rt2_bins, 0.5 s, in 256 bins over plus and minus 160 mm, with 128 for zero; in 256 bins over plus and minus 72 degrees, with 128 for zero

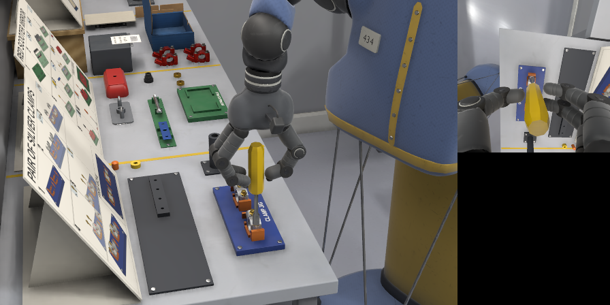R 593 110 135, 6 -2 -100, 92 -38 6, 30, tips 0 -27 158, 15 26 160, -15 25 160. Base. Camera 1287 977 813, -52 -70 -49, -80 60 -2

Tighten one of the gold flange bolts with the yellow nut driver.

0 128 128 128 129 128 158 227 128 130 128 128 121 128 128 122 128 128 128 128
